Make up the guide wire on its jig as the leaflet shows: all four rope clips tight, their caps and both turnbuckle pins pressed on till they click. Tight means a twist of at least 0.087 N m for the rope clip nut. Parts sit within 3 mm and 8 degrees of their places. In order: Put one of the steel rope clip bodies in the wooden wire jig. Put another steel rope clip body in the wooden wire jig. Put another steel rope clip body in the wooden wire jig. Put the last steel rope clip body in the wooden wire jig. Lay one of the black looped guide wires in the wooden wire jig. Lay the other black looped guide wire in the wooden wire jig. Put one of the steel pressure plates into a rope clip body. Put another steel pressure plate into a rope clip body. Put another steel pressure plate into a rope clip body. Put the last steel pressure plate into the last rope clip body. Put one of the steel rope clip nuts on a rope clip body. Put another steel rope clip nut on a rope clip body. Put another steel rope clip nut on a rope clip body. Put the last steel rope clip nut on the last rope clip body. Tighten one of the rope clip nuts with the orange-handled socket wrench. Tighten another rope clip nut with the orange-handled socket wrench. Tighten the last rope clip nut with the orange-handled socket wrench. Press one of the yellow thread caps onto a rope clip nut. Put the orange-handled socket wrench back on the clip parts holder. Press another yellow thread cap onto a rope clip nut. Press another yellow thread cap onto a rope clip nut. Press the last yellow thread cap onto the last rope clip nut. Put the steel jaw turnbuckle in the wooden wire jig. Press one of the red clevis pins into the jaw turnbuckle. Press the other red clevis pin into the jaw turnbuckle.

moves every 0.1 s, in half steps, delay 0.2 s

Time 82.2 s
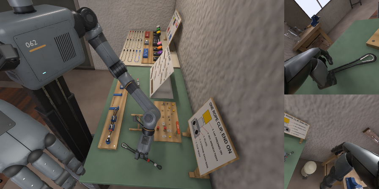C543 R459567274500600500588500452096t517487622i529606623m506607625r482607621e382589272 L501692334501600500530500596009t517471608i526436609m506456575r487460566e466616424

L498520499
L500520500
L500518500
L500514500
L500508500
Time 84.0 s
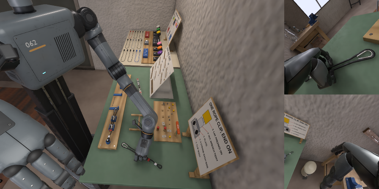C543 R458567274500600500588500452096t517487622i529606623m506607625r482607621e382589272 L500700334501600500530500595003t517468607i525441608m506456572r487460564e465615420

Lm500500497
L502496501m500500497r500499498
L502482501m500500497r500499498
L499462502500496500500
L499444504500492500500t501495499i500505498m500499498r500499498
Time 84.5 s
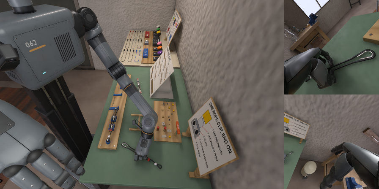C543 R459567273500600500588500452096t517487622i529606623m506607625r482607621e382589272 L500698334501600500530500595003t517468607i525442609m506456568r487459560e465615421

L494438523500484500500
L487436547500476500500m500499498r500499498e474516584
L478448572501470503500e458516597
L477468588501464503500e446510601
L474486599502462501500e437504600
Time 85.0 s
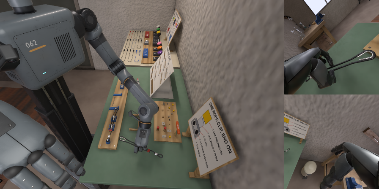C543 R459567273500600500588500452096t517487622i529606623m506607625r482607621e382589272 L498683343501600500513500599003t517468608i525442609m506455565r486458557e460619440

L473496600502462501500m500500498r500500499
L473500600502462504500
L473500600502462504500
L473500600502464501500
L473500600502464501500
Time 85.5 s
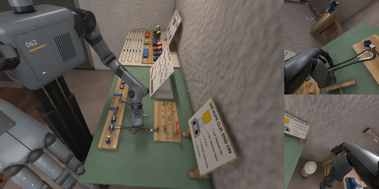C543 R459567274500600500588500452096t517487622i529606623m506607625r482607621e382589272 L491681370498600501477499597003t517468608i525442609m506455563r486457556e441617465

L473500600502462501500
L473500600502462501500
L474500599504464501500e401466529
L473500600503464502500e388468509
L473500600502462501500e380470489
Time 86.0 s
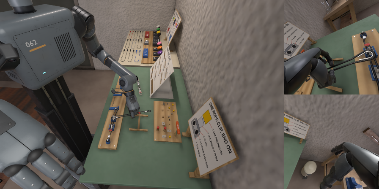C543 R459567274500600500588500452096t517487622i529606623m506607625r482607621e382589272 L484681397497600501445497584003t517468608i525442609m506455563r486457556e416609480

L473500600503462499500e394464489
L473500600504462501500e406462482
L474500599502462501500e414464473
L473502600502462501500e424462473
L473502600502462501500e431468463
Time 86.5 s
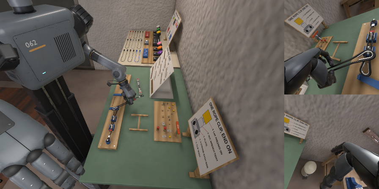C543 R458567274500600500588500452096t517487622i529606623m506607625r482607621e382589272 L477680424495600501419496559003t517468608i525442609m506455563r486457556e388599476

L473500600502462501500e441470462
L472500599503462502500e456468480
L473500600504464501500e470462499
L476500600503464499500e474466499
L476498600502464501500e477476492
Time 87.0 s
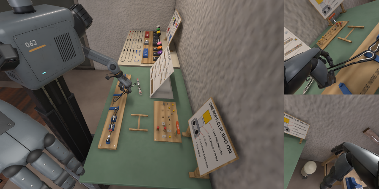C543 R458567273500600500588500452096t517487622i529606623m506607625r482607621e382589272 L470680452494600501404494527003t517468608i525442609m506455563r486457556e374589471

L474498596502462501500e475488476
L476500590502466501500e479500467
L477502581502470501500e485504468
L481502567503476499500
L486504556503482499500
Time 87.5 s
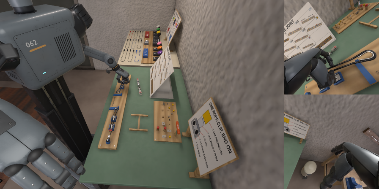C543 R458567274500600500588500452096t517487622i529606623m506607625r482607621e382589272 L464680477493600499400493495003t517468608i525442609m506455563r486457556e369586466

L490508544502486501500
L494512527502490501500
L495512514502494501500
hold
L500500500
